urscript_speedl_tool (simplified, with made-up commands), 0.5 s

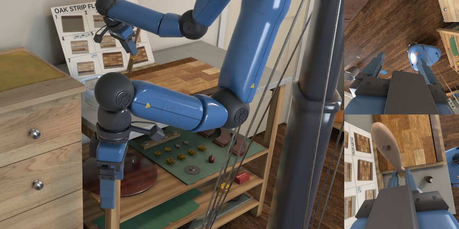R -110 634 1770, 38 84 38, 68 2 -74, 22. L -84 617 860, 0 100 0, 7 0 100, 94. Base. Camera 1626, 3 45 89, 100 -7 0

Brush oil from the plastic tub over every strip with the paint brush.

right: speedl(in_tool([-0.195, -0.025, -0.076, 0.11, -0.31, -0.27]), a=5)
right: rq_move(255)
left: speedl(in_tool([0.000, 0.000, 0.000, 0.00, 0.00, 0.00]), a=5)
left: rq_move(0)
set_base([0.000, 0.000, 0.000])
